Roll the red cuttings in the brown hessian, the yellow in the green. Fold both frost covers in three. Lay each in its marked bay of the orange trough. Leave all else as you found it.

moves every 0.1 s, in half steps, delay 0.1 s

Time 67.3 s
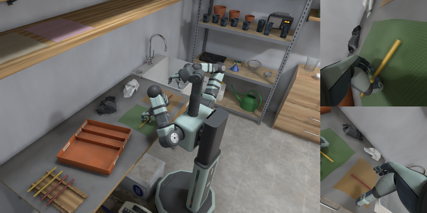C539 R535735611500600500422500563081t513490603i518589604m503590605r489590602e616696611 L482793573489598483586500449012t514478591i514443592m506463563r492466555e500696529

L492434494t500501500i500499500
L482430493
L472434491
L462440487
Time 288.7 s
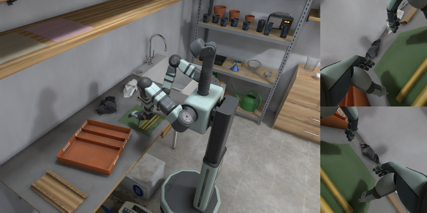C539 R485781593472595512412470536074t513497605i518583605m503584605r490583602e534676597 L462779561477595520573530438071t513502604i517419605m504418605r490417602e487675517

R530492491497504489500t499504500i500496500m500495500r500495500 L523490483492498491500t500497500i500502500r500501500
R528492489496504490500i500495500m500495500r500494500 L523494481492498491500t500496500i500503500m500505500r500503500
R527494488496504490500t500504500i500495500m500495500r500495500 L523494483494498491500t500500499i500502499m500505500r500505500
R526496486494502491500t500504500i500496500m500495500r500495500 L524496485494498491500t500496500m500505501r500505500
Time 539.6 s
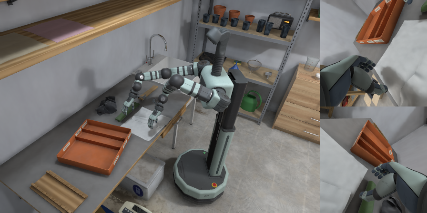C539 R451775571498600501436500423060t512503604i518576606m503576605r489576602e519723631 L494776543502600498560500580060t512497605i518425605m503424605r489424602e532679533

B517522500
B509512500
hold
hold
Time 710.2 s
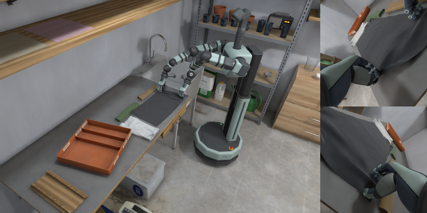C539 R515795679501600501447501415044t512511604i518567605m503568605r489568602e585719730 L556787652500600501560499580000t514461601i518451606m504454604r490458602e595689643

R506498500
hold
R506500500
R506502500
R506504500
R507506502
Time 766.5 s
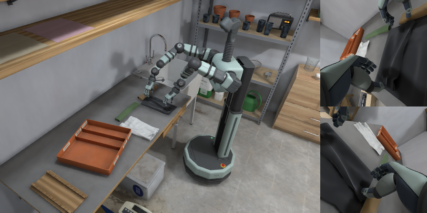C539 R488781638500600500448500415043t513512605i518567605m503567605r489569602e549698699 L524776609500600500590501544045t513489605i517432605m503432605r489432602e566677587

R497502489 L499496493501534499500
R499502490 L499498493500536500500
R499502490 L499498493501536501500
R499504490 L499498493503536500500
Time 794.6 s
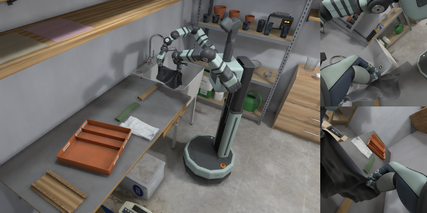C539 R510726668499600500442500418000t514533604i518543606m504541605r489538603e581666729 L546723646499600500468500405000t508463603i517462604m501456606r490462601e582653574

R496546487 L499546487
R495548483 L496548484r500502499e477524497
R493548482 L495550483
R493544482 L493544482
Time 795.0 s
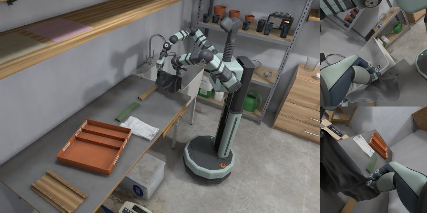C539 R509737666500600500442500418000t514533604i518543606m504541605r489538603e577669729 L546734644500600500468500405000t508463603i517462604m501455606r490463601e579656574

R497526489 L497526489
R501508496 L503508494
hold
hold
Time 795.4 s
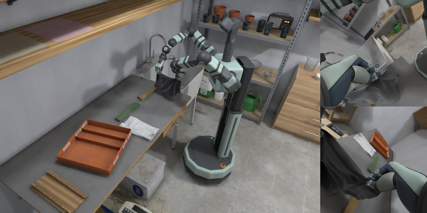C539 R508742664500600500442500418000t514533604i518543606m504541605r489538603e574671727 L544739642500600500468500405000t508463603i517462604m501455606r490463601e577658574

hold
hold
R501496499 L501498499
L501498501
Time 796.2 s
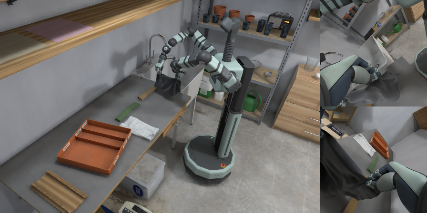C539 R508741664500600500442500418000t514533604i518543606m504541605r489538603e574671727 L544739642500600500468500405000t508463603i517462604m501455606r490463601e577658574

L503498497
Ri496475486
R501504496 L501504496
R497522489499502499500 L497522486
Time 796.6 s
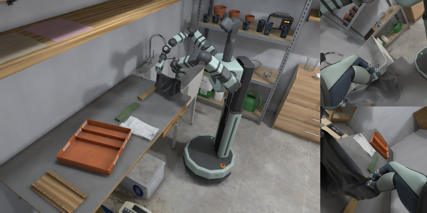C539 R508741664500600500442500418000t514533604i518543606m504541605r489538603e574671727 L544738642500600500468500405000t508463603i517462604m501455606r490463601e577658574

R490538481 L493540479501500499500
R486546477 L489548477
R486546474 L488548476
R489544474 L490544476
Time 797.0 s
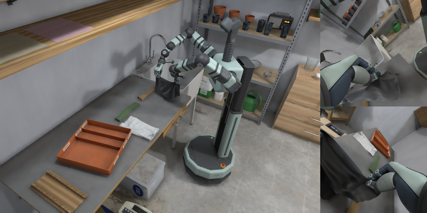C539 R506750660501600500442500419000t514533604i519543606m504541605r489538603e570674724 L542747638501600500468501405000t508463603i517462604m501455606r490463601e574662573

R489542474 L491542473
R488540470 L489540472
R486538469 L486538469
R484536466 L484536466
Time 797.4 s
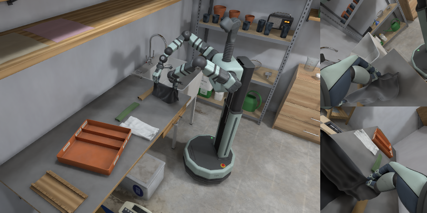C539 R503760654500600499442500419000t514533604i519543606m504541605r489538603e563678719 L539757633500600500468500405000t508463603i517462604m501455606r490463601e571667572

R482536464 L484536466
R482534464 L482534464
R482532464 L482534464
R482534464 L484534466
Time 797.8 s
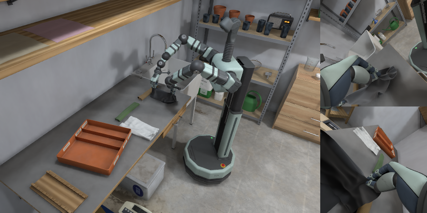C539 R498768647500600499442500419000t514533604i519543606m504541605r489538603e557683711 L534765625501600500468500405000t508463603i517462604m501455606r490463601e568672570

R482534464e474536461 L485534464
R482532464e477536461 L482534464
R484532466e478532457 L482534464
R482532464e479534456 L482532464
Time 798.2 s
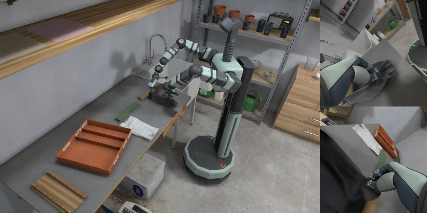C539 R493776639500600499442500419000t514533604i519543606m504541605r489538603e551690701 L529774617501600500468500405000t508463603i517462604m501455606r490463601e564680567

R482532464e482536456 L482532464
R481532463e484538452 L482532464
R482532464e485540450 L482532464r501503499
R482532464 L482532464
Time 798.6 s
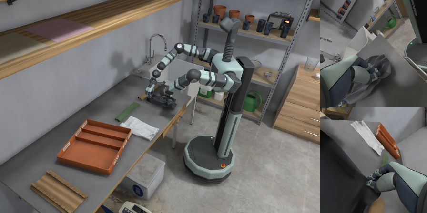C539 R489784631500600499442500419000t514533604i519543606m504541605r489538603e548698692 L525781609501600500468500405000t508463603i517462604m501455606r490463601e563687564

R484532466 L484534466
R482530467 L484532469
R485528470 L483528471
R489524477 L488522476
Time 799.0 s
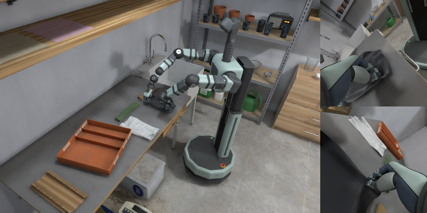C539 R484791623500600499442500419000t514533604i519543606m504541605r489538603e546706682 L521788602501600500468500405000t508463603i517462604m501455606r490463601e561695562

R493516484 L495516483
R499506493 L499508493
L501502499
hold
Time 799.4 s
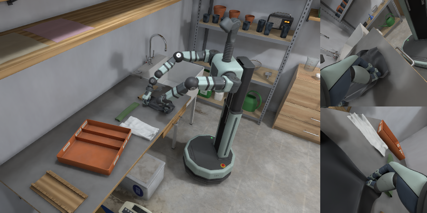C539 R483793621500600499442500419000t514533604i519543606m504541605r489538603e546708679 L519790599501600500468500405000t508463603i517462604m501455606r490463601e561698561

hold
hold
hold
R503500503
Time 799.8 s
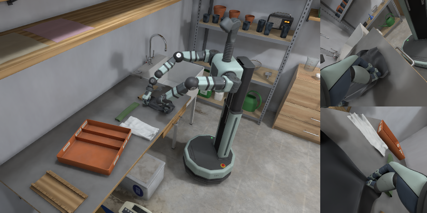C539 R483793621500600499442500419000t514533604i519543606m504541605r489538603e546709679 L519790599501600500468500405000t508463603i517462604m501455606r490463601e561698561

hold
hold
hold
R504498501501500499500t503531483i496479489m500491495r500501500
Rt501516494i498491496m500499498r500506500
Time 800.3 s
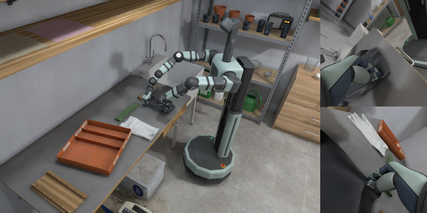C539 R483793621500600499442500419000t514533604i519543606m504541605r489538603e546709679 L519790599501600500468500405000t508463603i517462604m501455606r490463601e561698561

R503498500501500501500t499505499i499500499m499502500r500507500
Rt498497500i499508500m498507500r500508500
Rt499499501i499502499m498504500r500504500
Rt499495500i499504498m499506499r500505500
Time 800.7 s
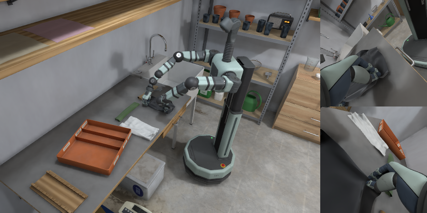C539 R483793621500600500442500419002t513532604i518548606m504546605r489546602e546708679 L519790599501600500468500405000t508463603i517462604m501455606r490463601e561698561

Rt499498500i500501499m499503500r500503500
R501496501t500495500i500504500m500505500r500506500
Rt500493500i500507501m500506500r500508500
Rt500491500i500509501m501508500r500508500
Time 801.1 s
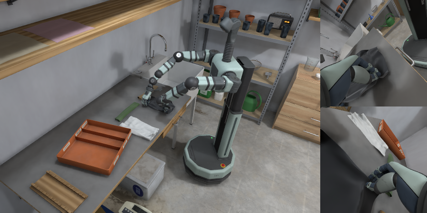C539 R483793622500600500442500419012t512527604i517552605m503552605r489552602e546708679 L519790599501600500468500405000t508463603i517462604m501455606r490463601e561698561

R503498500r500507500
hold
hold
hold
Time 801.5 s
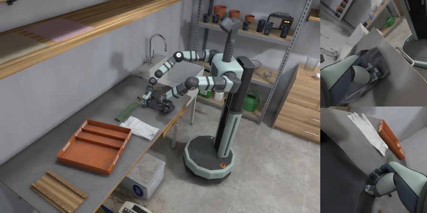C539 R483793621500600500442500419025t512521604i517559606m504558605r489559602e546708679 L519790599501600500468500405000t508463603i517462604m501455606r490463601e561698561

Rt500499500m500501500
Rt500497500i500503500m500503500r500503500
R504496499t500498500i500501500m500501500r500501500
R509490494t500496500i500504500m500504500r500504500
R513484490t500499500i500501500m500501500r500501500
R516482488t501496500i500504500m500504500r500504500
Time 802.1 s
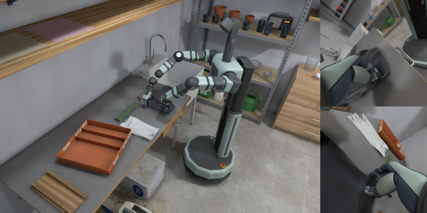C539 R484792621500600500442500419030t512518604i518560606m504560605r489561603e546707679 L519790599501600500468500405000t508463603i517462604m501455606r490463601e561698561

R517480483t501499500i500501500m500501500r500501500
R516482485t500495500i500504500m500504500r500504500
R514486489t500494500i500505499m500506500r500505500
Ri500505500
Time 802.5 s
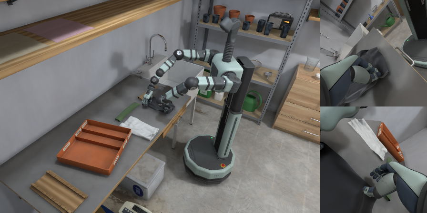C539 R487788618500600500442500419035t513516604i518563606m504563605r489564603e546703679 L520790599501600500468500405000t508463603i517462604m501455606r490463601e561698561

R504496499
Rm500501500
hold
hold
R501502499
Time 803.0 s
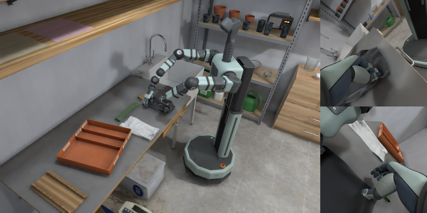C539 R488788617500600500442500419046t513510604i518569606m504569605r489568603e546702679 L519790599501600500468500405000t508463603i517462604m501455606r490463601e561698561

R501506496
R503508494
R504506493
R503508494
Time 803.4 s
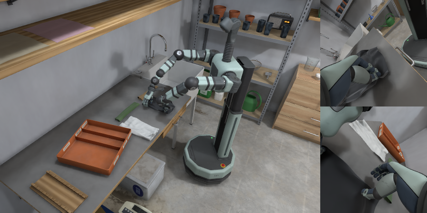C539 R488789616500600500442500419046t513510604i518569606m504569605r489568603e546704678 L519790599501600500468500405000t508463603i517462604m501455606r490463601e561698561

R503508497
R504510499
R504510499
R501510499
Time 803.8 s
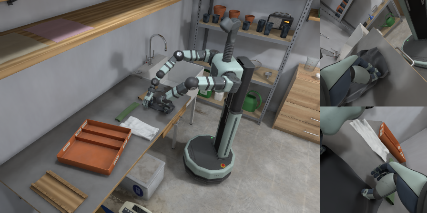C539 R488791615500600500442500419046t513510604i518569606m504569605r489568603e546705677 L519790599501600500468500405000t508463603i517462604m501455606r490463601e561698561

R501510499
R503510500
R503510503
R503510503
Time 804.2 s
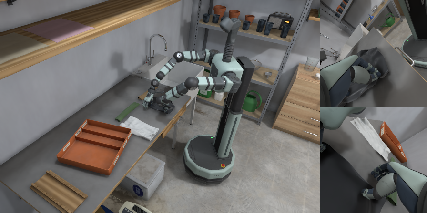C539 R488794614500600500442500419046t513510604i518569606m504569605r489568603e546707676 L519790599501600500468500405000t508463603i517462604m501455606r490463601e561698561

R501508501
R503504500
hold
hold
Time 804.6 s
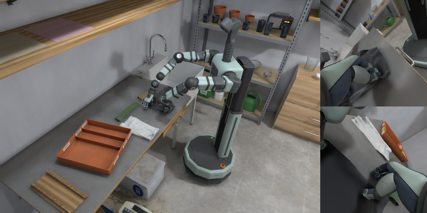C539 R488795614500600500442500419046t513510604i518569606m504569605r489568603e547708675 L519790599501600500468500405000t508463603i517462604m501455606r490463601e561698561

R501498501
hold
R501500501
R501504501
R503504500
R503504500
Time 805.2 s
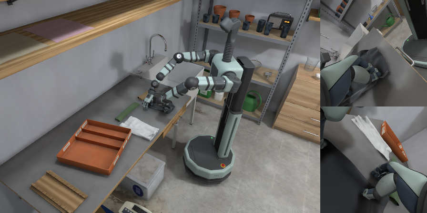C539 R488796615500600500442500419046t513510604i518569606m504569605r489568603e547709675 L520790599501600500468500405000t508463603i517462604m501455606r490463601e561698561

R501504501
R503504503
R504506501
hold
hold
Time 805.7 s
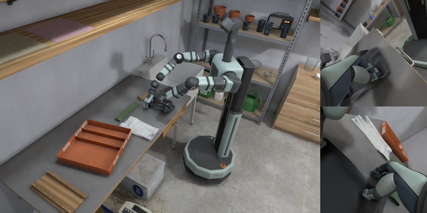C539 R488796614500600500442500419047t513509604i518569606m504569605r489568603e547709675 L520790599501600500468500405000t508463603i517462604m501455606r490463601e561698561

hold
Rt500501501
Rt500502501i500499500m500499500r500498500
R504506504t500504500r500496500
R506506506t501512498i500494499m500497499r500495500
R506506506t500502500i500498500m500498500r500498500
R504504504t500504500i500495500m500495500r500497500
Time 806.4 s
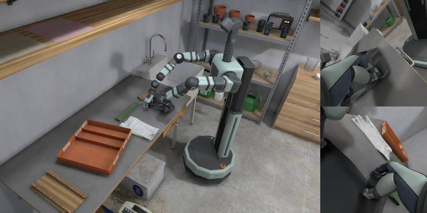C539 R488796615500600501442501419041t513513604i518565605m504567605r489565603e547709675 L520790599501600500468500405000t508463603i517462604m501455606r490463601e561698561

R504504504t500499500i500496500r500497500
Ri500495500m500495500r500496500
R506504506i500496500m500496500r500496500
R506504506i500496500m500496500r500496500
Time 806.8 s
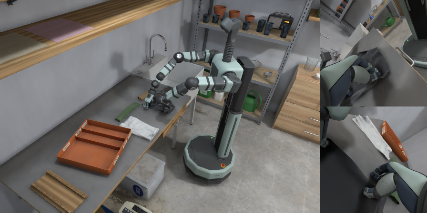C539 R488796615500600500442500419036t513514604i518561605m504563605r489562603e547709676 L520790599501600500468500405000t508463603i517462604m501455606r490463601e561698561

R506504506i500496500m500496501r500496500
R507504507i500495500m500496500r500496500
R507504507i500495500m500495500r500496500
R506504509t500504500i500497499m500498499r500495500
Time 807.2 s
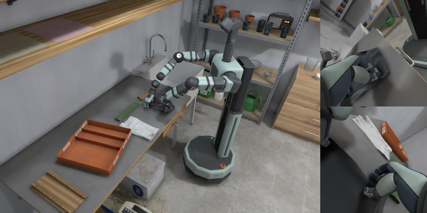C539 R489796616500600500442500419029t513516604i518556605m504558606r489557603e546708677 L520790599501600500468500405000t508463603i517462604m501455606r490463601e561698561

Rt501516497i500492497m500496498r500495500
R504504507t501521495i500489496m500495498r500496500
R506504506t502528491i499486495m500492498
R504502504t503527488i499484494m500491497r500497499
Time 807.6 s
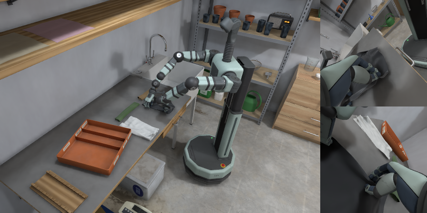C539 R489796617500600500442500419011t514527602i518549603m504553604r489551603e546708678 L520790599501600500468500405000t508463603i517462604m501455606r490463601e561698561

R506502506i499483493m500491497r500496499
R504502507t503518491i500483493m500492498r500495500
Rt503519490i499481492m500491498r500495500
R504506504t503520489m500491497r500495500
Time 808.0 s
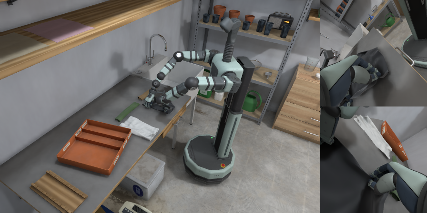C539 R490797618500600500442500419000t514537600i517547604m503548603r489548602e546708679 L520790599501600500468500405000t508463603i517462604m501455606r490463601e561698561

Rt503521488i499479491m501490496r500496500
Rt503523487i498479490m501489495r500496500
Ri497479490
Rt503524486i498478489r501497500
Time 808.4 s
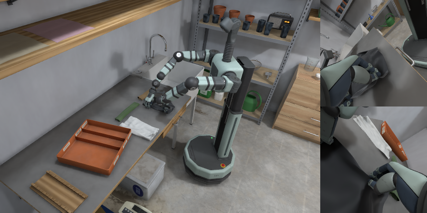C539 R489796618499600500442499419000t514536601i518546605m503546604r489543603e546708679 L519790599501600500468500405000t508463603i517462604m501455606r490463601e561698561

Rt503525486i498478489m501489495r501497500
hold
Ri498478489
R504508504t503526485i498477489r500498499
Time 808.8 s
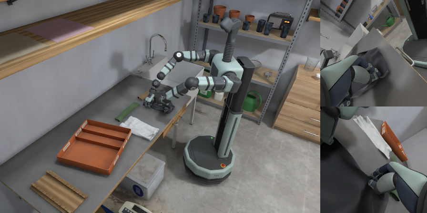C539 R490796618499600500442499419000t514536601i518545605m501543604r490539603e546708679 L520790599500600500468500405000t508463603i517462604m501455606r490463601e561698561

Ri498476489m503491496
Rt503527484i497476488
Ri497475488
Ri497475487m500491495
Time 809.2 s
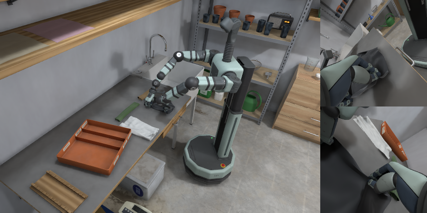C539 R490796618500600500442499419000t515536602i518545606m505541604r490538602e546708679 L520790599500600500468500405000t508463603i517462604m501455606r490463601e561698561

R506508503
R506498503t503529483m500490495 L501494501
R507484504t503529483i497474487 L503484503
R507466504501498499500t503529483 L506472506501500501500
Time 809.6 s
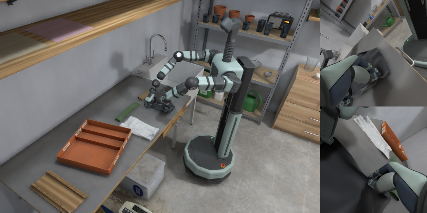C539 R490796618500600500442500419000t515536602i518545606m502539603r490538602e546707679 L519790599501600500468500405000t508463603i517462604m501455606r490463601e561698561

R508450506 L507464507
R508444509t503530482i497473486m502492496 L508456509
R508442509 L510454510
R508442511 L510452513
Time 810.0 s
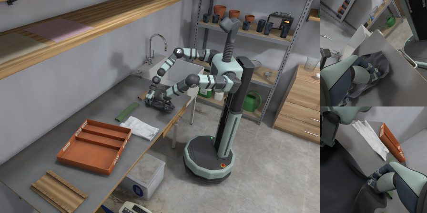C539 R491786620500600501443501418000t515536602i518545606m503538604r490538602e547697683 L520782601500600501468501405000t508463603i517462604m501455606r490463601e563689561

R510444513 L511452514
R512446516 L512448516
R514448520 L512448519
R514448520 L512446519
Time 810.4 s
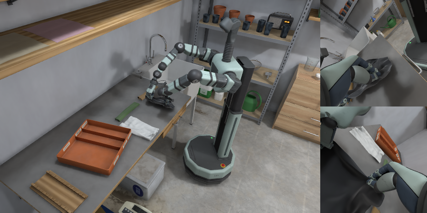C539 R492775622500600501442501418000t515536602i518545606m503539604r490538602e548690687 L522773604500600501468501405000t508463603i517462604m501455606r490463601e565683561

R515448519 L512448519
R514448517e511474523 L514448517
R512448519 L514448517
R511448517 L510446516
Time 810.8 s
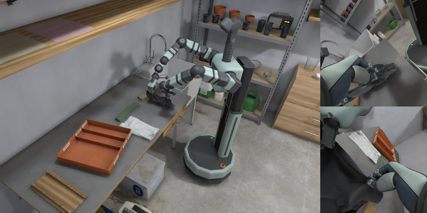C539 R495764626500600501442501418000t515536602i518545606m503539604r490538602e551682693 L525761608500600501468501405000t508463603i517462604m501455606r490463601e568674561

R511446514 L511446514
R511446511 L510444513
R510444510t503530482 L510444510
R510444510 L508446509499500499500e514482495
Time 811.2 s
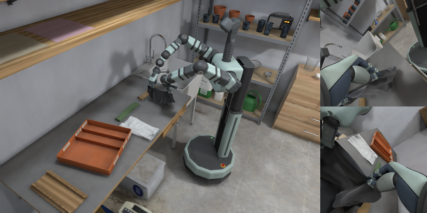C539 R496753630500600501442501418000t515536602i518545606m503539604r490538602e555675697 L526749611500600501468501405000t508463603i517462604m501455606r490463601e572667561

R508444511 L507446510e513484493
R508444509 L507444510
R508444509 L507444510
R508444509 L506444509
